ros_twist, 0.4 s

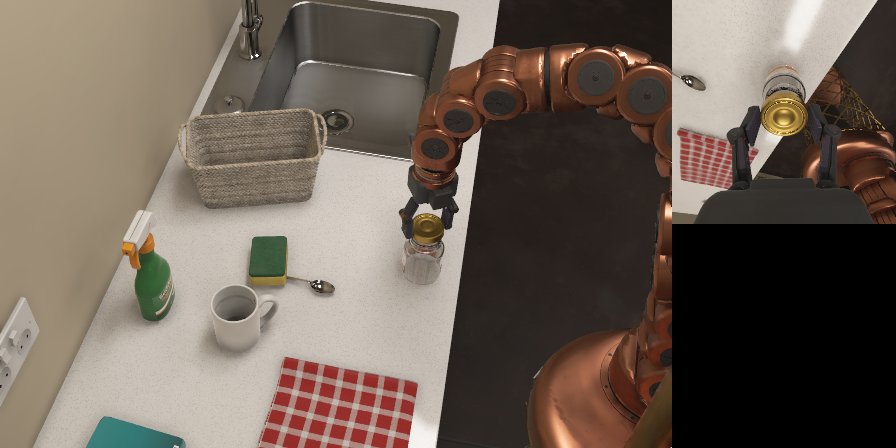R 456 183 130, -1 -1 -100, -28 -96 1, 60. Camera -269 870 1263, 54 -37 -76, -55 -84 2

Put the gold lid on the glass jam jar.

twist: {linear: {x: 0.003, y: -0.001, z: -0.037}, angular: {x: 0.00, y: 0.00, z: 0.00}}
gripper: {position: 0.051}
